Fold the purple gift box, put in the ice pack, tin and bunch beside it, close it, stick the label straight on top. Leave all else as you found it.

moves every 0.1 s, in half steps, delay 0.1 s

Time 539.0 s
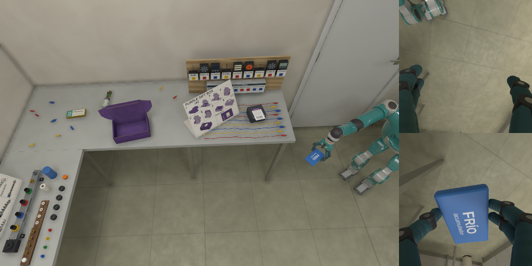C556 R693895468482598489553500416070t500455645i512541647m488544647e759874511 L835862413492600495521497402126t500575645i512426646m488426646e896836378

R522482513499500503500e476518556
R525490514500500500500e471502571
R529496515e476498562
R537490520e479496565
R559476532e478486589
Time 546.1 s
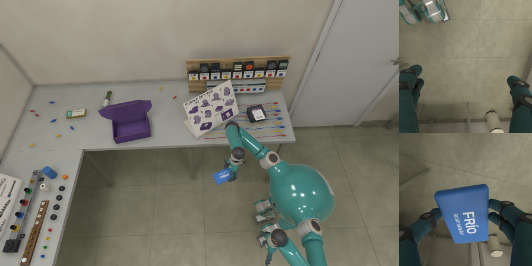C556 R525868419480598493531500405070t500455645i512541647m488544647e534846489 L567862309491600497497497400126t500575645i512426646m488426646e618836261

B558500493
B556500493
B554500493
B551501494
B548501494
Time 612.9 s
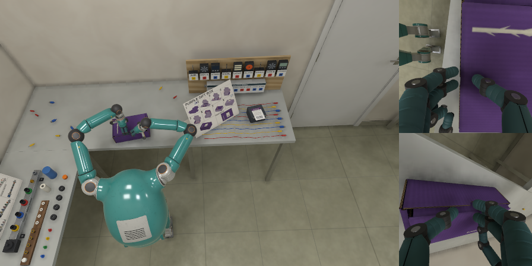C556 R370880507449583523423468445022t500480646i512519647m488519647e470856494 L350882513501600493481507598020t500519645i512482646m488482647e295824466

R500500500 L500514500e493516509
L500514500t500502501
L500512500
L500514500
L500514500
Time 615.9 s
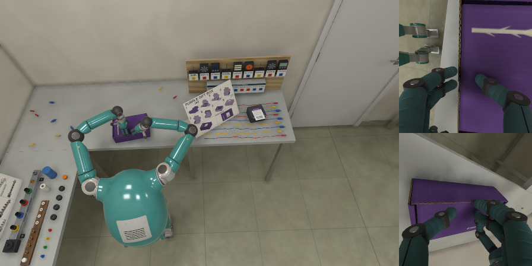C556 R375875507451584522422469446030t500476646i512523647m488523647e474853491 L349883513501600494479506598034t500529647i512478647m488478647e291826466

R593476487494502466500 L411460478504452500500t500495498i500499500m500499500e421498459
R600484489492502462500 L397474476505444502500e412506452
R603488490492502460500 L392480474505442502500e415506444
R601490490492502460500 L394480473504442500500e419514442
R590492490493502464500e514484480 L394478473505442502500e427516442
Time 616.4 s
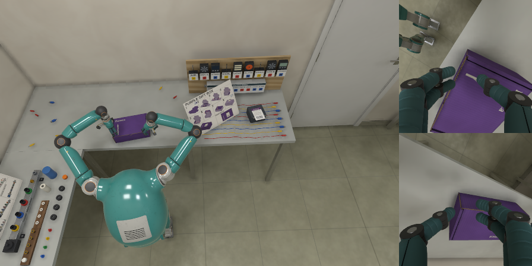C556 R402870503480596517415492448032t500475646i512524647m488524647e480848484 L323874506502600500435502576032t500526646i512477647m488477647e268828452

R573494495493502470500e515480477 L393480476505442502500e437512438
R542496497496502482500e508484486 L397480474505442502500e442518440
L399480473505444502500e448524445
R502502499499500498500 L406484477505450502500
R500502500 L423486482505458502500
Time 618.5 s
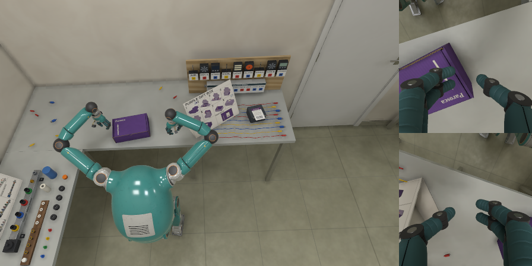C556 R449869503500599514407505464032t500475646i512524647m488524647e515845470 L321867519499600508406497533032t500526646i512476647m488477647e279834464

B513463449
B513463448
B513463448
B513463449
B512464450
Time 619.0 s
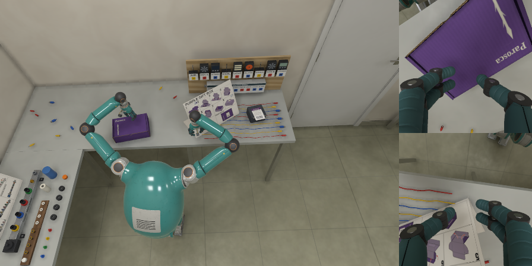C556 R490869496502599514402504483032t500475646i512524647m488524647e547845451 L366867538501600508414497551032t500526646i512476647m488477647e315834492

B511467453
B511470457
B510472461
B509476466
B508480472
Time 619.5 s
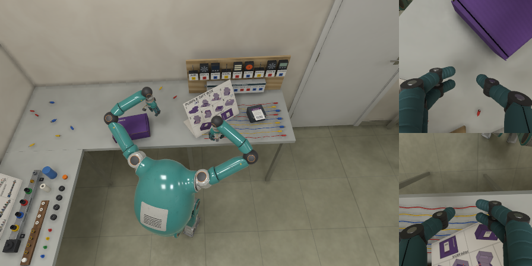C556 R522869485504599513400504500032t500475646i512524647m488524647e570845431 L407867546502600507423497564032t500526646i512476647m488477647e347834509

B506485478
B504489484
B502494491
hold
hold
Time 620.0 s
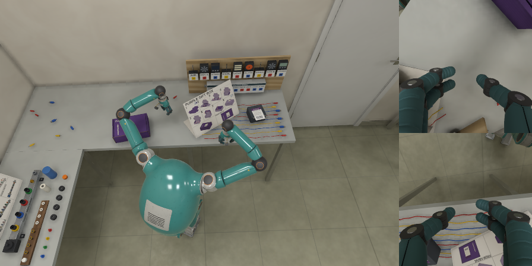C556 R534869479505599513400504506032t500475646i512524647m488524647e577845424 L423867547502600507428497569032t500526646i512476647m488477647e358834514

hold
hold
hold
R513502517501504515500
R526506535501510532500
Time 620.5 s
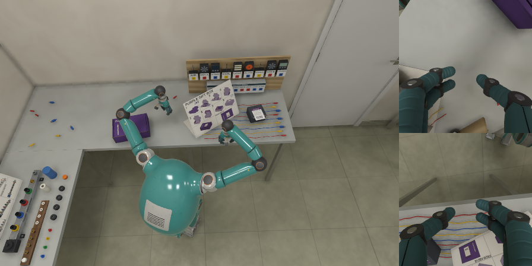C556 R533869479504599513400503506032t500475646i512524647m488524647e577846424 L423867547503600507428497569032t500526646i512476647m488477647e358834514

R540510549502516546500
R548510561506520556500
R557508568510526556500
R567508571513530553500
R575510570514536550500e508520480
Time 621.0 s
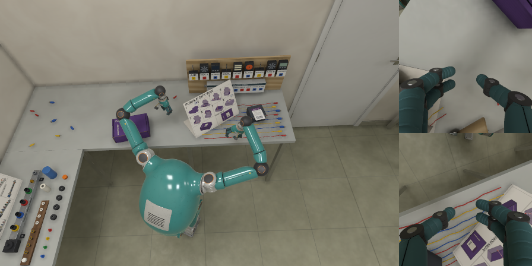C556 R545871495462590521412458523032t500475646i512524647m488524647e581854418 L423867547503600507428497569032t500526646i512476647m488477647e358834514

R581516570517540547500
R588526566519544540500
R593536562519546534500
R595540555517546528500
R595540548517544523500
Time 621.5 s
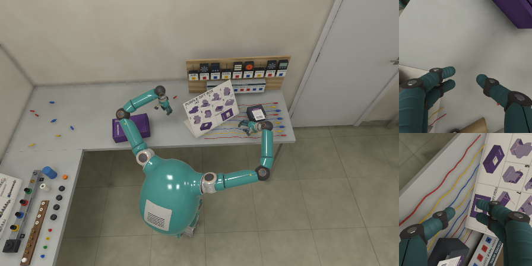C556 R568877514446565553449424541032t500475646i512524647m488524647e583861414 L423867547503600507428497569032t500526646i512476647m488477647e358834514

R594536542517546517500
R596530535516546513500
R596522529514546510500e502506489
R593518526512544508500e502506493
R580512520511538507500e500504496
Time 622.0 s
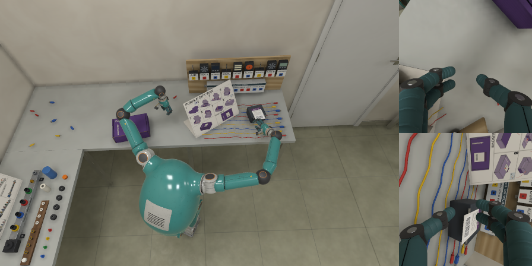C556 R595885525466549580480413544032t500475646i512524647m488524647e583865411 L423867547503600507428497569032t500526646i512476647m488477647e358834514

R561512516508528504500e500504500
R533506509504516500500e499504498
hold
hold
hold
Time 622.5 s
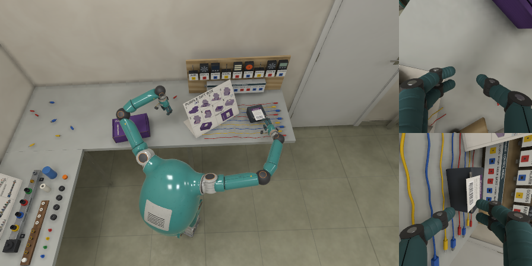C556 R606886528480544588490410542032t500475646i512524647m488524647e583866411 L423867547503600507428497569032t500526646i512476647m488477647e358834514

hold
hold
R498500501
hold
R498500501
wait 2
R493510515
R488518530
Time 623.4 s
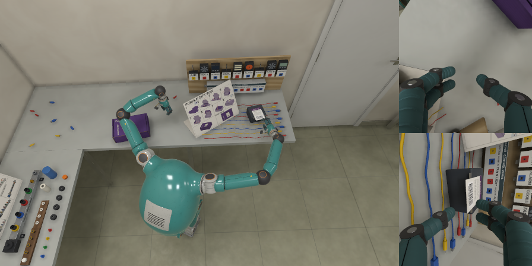C556 R606887528480544588490410542032t500475646i512524647m488524647e583866412 L423867547503600507428497569032t500526646i512476647m488477647e358834514

R486520537
R488516536
R489512534
R491508529
R494504525
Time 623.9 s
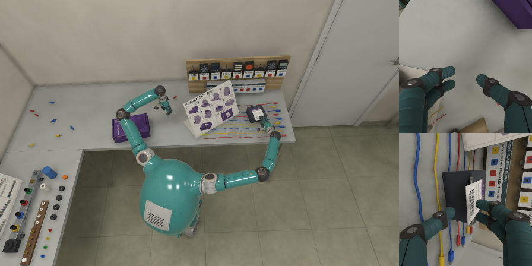C556 R603891538479544588490410542032t500475646i512524647m488524647e583869420 L423867547503600507428497569032t500526646i512476647m488477647e358834514

R494502524
R497502514
R500500504
hold
R500500500499500503500
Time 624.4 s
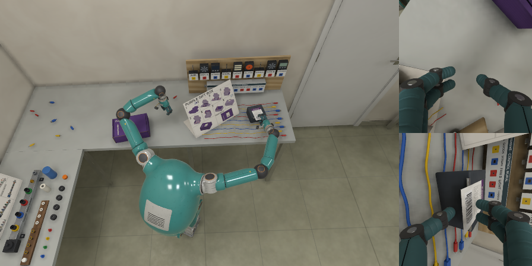C556 R602891542479544588490410542032t500475646i512524647m488524647e582870423 L423867547503600507428497569032t500526646i512476647m488477647e358834514

hold
R498500501500500500500
hold
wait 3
Rt500506500i500494500m500495500
hold
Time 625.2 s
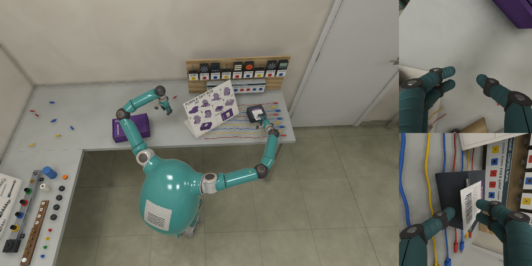C556 R601892542479544587490410543031t500475646i512524647m488524647e582870423 L423867547503600507428497569032t500526646i512476647m488477647e358834514

Rt500506500i500493500m500495500
Rt500506500i500493500m500495500
Rt500506500i500493500m500495500
Rt500506500i500493500m500495500
Rt500506500i500493500m500495500
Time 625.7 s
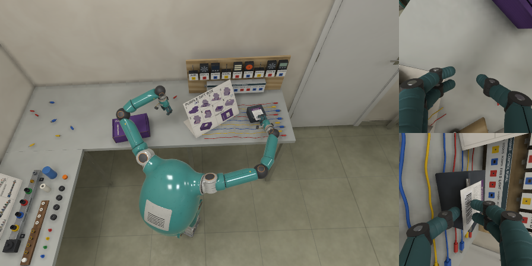C556 R601892542479544587490410543013t500485646i512514647m488516647e582870423 L423867547503600507428497569032t500526646i512476647m488477647e358834514

Rt500506500i500493500m500495500
Rt500506500i500493499m500494500
Rt500505500i500498499m500494500
Rt500501499m500494499
Rt500503498i500495498m500499499
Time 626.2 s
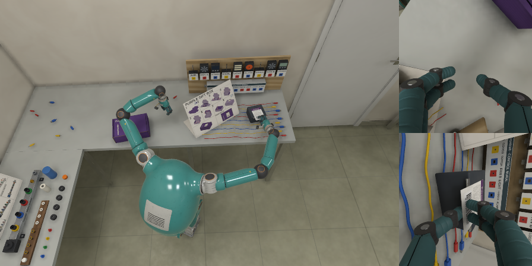C556 R602891542479544587490410543001t500491647i512509648m488509647e582870423 L423867547503600507428497569032t500526646i512476647m488477647e358834514

Rt500513494i500487495m500492496
Rt500523488i500481491m500485493
Rt500528483i500476488m500480490
Ri500475487m500479489
Rt500524484
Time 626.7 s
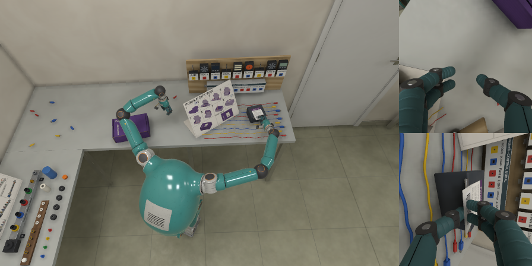C556 R601891542479543588490410542000t500495645i512508647m488508646e582870423 L423867547503600507428497569032t500526646i512476647m488477647e358834514

Rt500524485
hold
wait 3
R501498497
R503484497
R505466492
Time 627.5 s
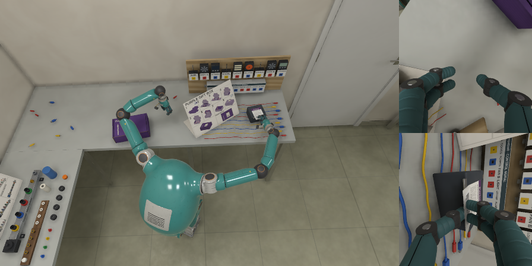C556 R601889542479544587490410542000t500496645i512507647m488507646e582870424 L423867547503600507428497569032t500526646i512476647m488477647e358834514

R506450487499502498500
R505436485
R504430488
R503422490e495466504
R500412494e492460512
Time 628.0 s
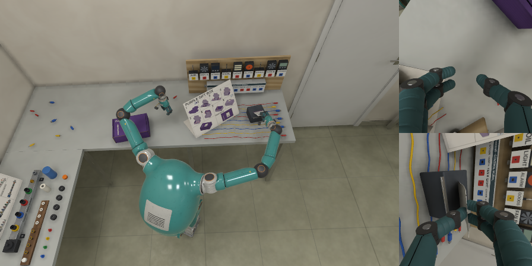C556 R603872539480544588490410543000t500496644i512507647m488507646e582863423 L423867547503600507428497569032t500526646i512476647m488477647e358834514

R487406494t500522486
R466410493
R440416492503504501500
R413434489504506500500
R398448489504504500500
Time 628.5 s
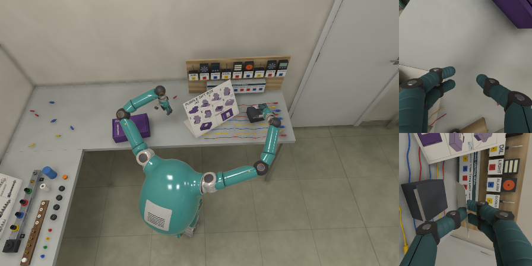C556 R590849537482543589491410542000t500496644i512507647m488507646e580854420 L423867547503600507428497569032t500526646i512476647m488477647e358834514

R391454487504504500500
R389456488504504500500e496472478
R387456488503504501500
R387456488503504501500
R387458488503504503500
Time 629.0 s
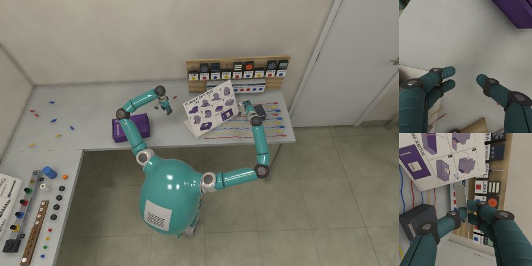C556 R560837533486540591493408539000t500496644i512507647m488507646e579848415 L423867547503600507428497569032t500526646i512476647m488477647e358834514

R389456488505506502500
R389456488
R389456488503504501500
R389458488503506501500e475460541
R393460488503506501500
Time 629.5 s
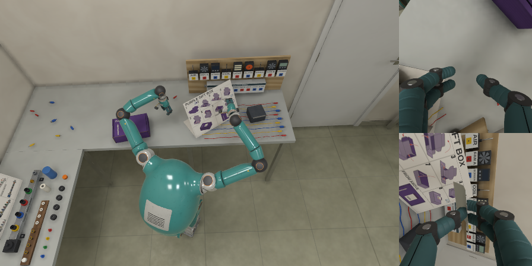C556 R530825530491536593496407536000t500496644i512507647m488507646e575840424 L423867547503600507428497569032t500526646i512476647m488477647e358834514

R402462487504504500500t500521487i500476487m500479489
R429472492503502501500
R469488497
hold
hold
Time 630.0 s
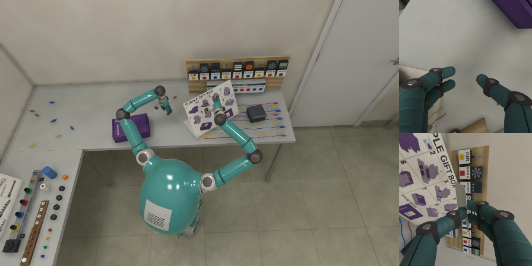C556 R515819528493535594497406534000t500496644i512507647m488507646e569834431 L423867547503600507428497569032t500526646i512476647m488477647e358834514

hold
B500501501
B498504505
B493508513
R496498500 B488514522
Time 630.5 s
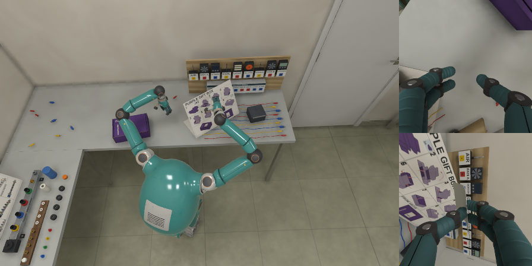C556 R511819530491535593497406534000t500496644i512507647m488507646e567834433 L419868547502600507427497568032t500526646i512476647m488477647e354834512

R495496498502502499500 B484520531
B481525539
B478529545
R497500499 B475532549
B474533552
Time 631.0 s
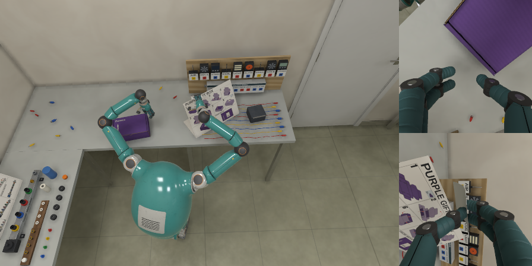C556 R475819534477534591492406533000t500496644i512507647m488507646e545834447 L381867537501600508417497556032t500526646i512476647m488477647e322834492

B473534553
B473533552
B474531550
B477529546
B480526540
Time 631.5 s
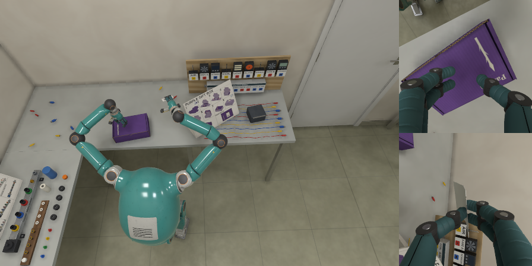C556 R427819530460534585485406531000t500496644i512507647m488507646e513834459 L335867515500600508408497539032t500526646i512476647m488477647e286834461

B484521533
B488516525
Rt500521488i500476486m500479488 B492510516
B497504507
hold
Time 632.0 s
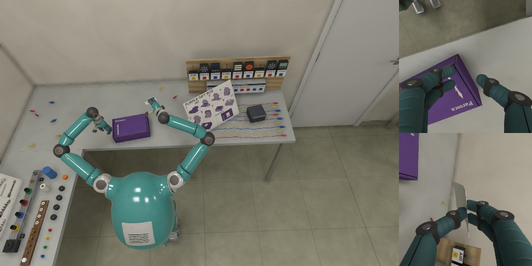C556 R408819526453534582483406529000t500496644i512506647m488507646e499834463 L317867504500600508405497531032t500526646i512476647m488477647e273834446

hold
hold
hold
R474516499500504500500 L496498525505494502500
R449536502500510500500 L494498553510488505500
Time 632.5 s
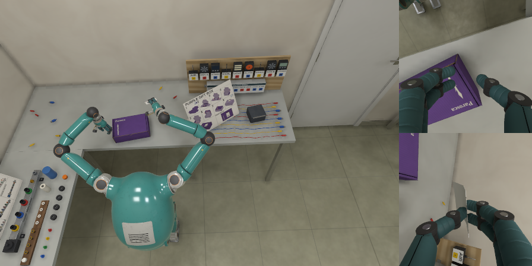C556 R407820527454534582483406529000t500496644i512506647m488507646e498833464 L317867506498600509404496529032t500526646i512476647m488477647e274834447

R424554502497512499500 L493498579515484507500
R413560500497514499500 L492498593518480508500
R408566500498516501500e410484546 L494496583516482509500
R410568499498516501500e405488542 L497498561511486507500
R412570498499516498500e397496540 L499498532
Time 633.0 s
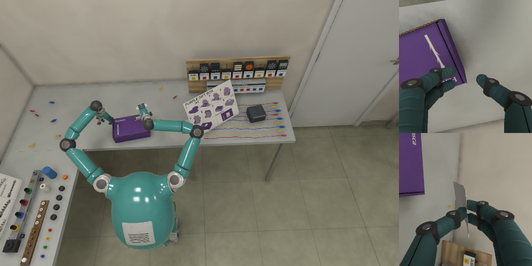C556 R384837527466536587487407533000t500496644i512506647m488507646e477830476 L315866527490597520402487513032t500526646i512476647m488477647e282832456

R415574500499516498500e396504536 L500500511504498500500
R415576500498514501500e395512532
R419578500498514501500e396518525
R430578500498512501500t500520489i500475486
R441574501499510498500
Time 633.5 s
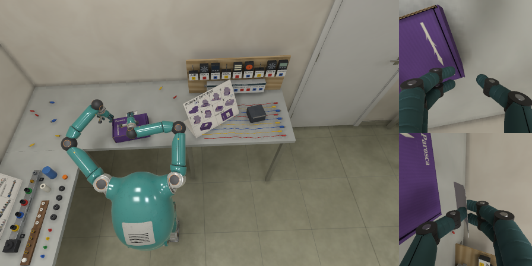C556 R362857527478537590492407536000t500496644i512506647m488507646e449834484 L315866529489597522402486512032t500526646i512476647m488477647e283832457

R463564499500506500500
R486554497498502501500
R500544496496500500500e494516507
R502538493493500498500e497508503 L500500500
R501532491489500498500
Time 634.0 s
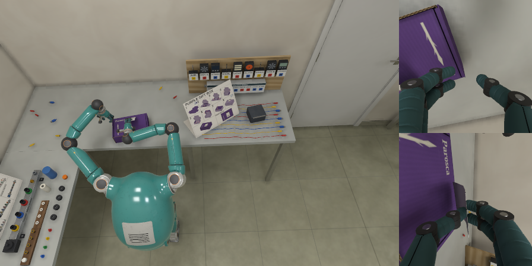C556 R357872526482540590492408539000t500495645i512506647m488507646e441840486 L315866529489597522402486512032t500526646i512476647m488477647e283832457

R502530489484500497500
R502528489482500496500
R502528489481500494500
R501526487482500496500
R502524489482500496500
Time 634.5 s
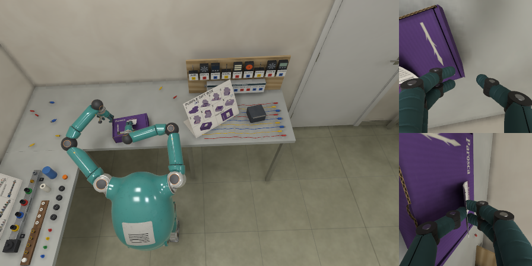C556 R358880523483554582489416553000t500495645i512506647m488507646e441843487 L315866529489597522402486512032t500526646i512476647m488477647e283832457

R502514493
R501504497
hold
hold
hold
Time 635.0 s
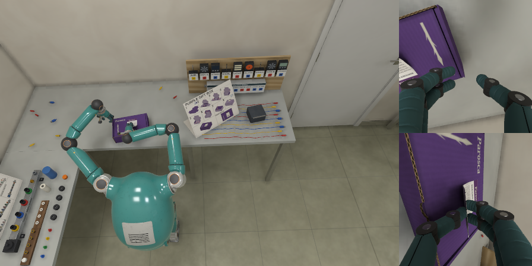C556 R358882522484558580488419557000t500495645i512506647m488507646e441843488 L315866529489597522402486512032t500526646i512476647m488477647e283832457

hold
R503500501
L503498501
hold
R501500502
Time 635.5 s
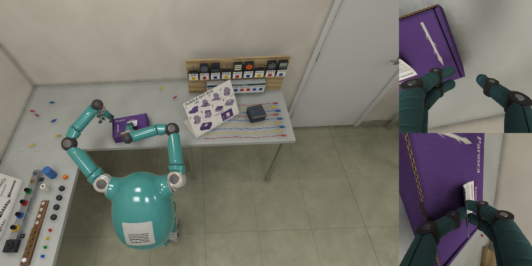C556 R359882522484558580488419557000t500495645i512506647m488507646e441843488 L315866529489597522402486512032t500526646i512476647m488477647e283832457

hold
hold
R489488504507500502500
R479476506517500505500
R474474505518500504500
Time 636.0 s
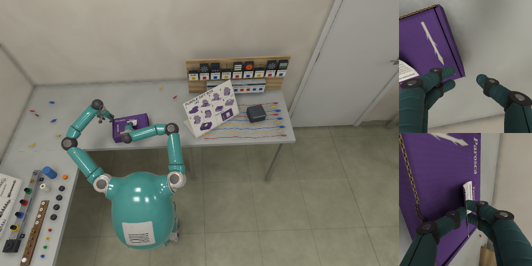C556 R356879523483553583489415552000t500495645i512506647m488507646e439843487 L315866529489597522402486512032t500526646i512476647m488477647e283832457

R476482505514500503500e480488492
R484500497500500500500t500520489i500475485m500478487
R497516491489500498500
R502524489482500498500
R503524490482500498500
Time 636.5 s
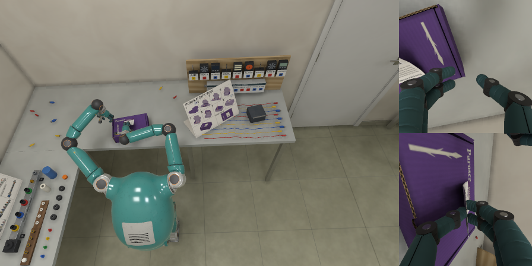C556 R353880522483555582489417554000t500495645i512506647m488507646e436843487 L315866529489597522402486512032t500526646i512476647m488477647e283832457

R502514493490500497500
hold
hold
hold
L523508511494500500500
L546516521485500499500
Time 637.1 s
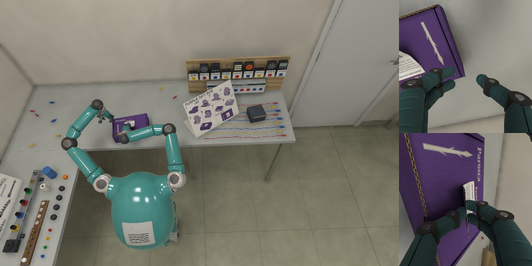C556 R353882521484559579488419557000t500495645i512506647m488507646e436843487 L316866529489597522402487512032t500526646i512476647m488477647e285832458

R501500502498500501500 L562520528480500499500
L567522531480500499500e577498553
L566526529482500498500
L561526527487500499500
L551530522491500499500
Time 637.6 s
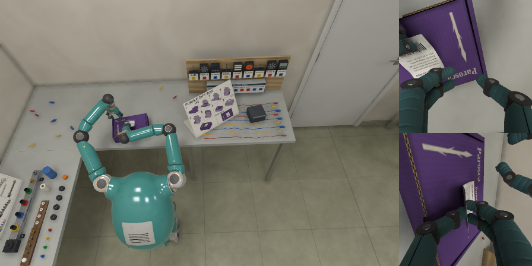C556 R353882521484559579489419558000t500495645i512506647m488507646e436843487 L333872536491599504401490514032t500526646i512476647m488477647e304833472

L541534513496500500500
L534536507
L527536505500500500500
L517532505
L509526501
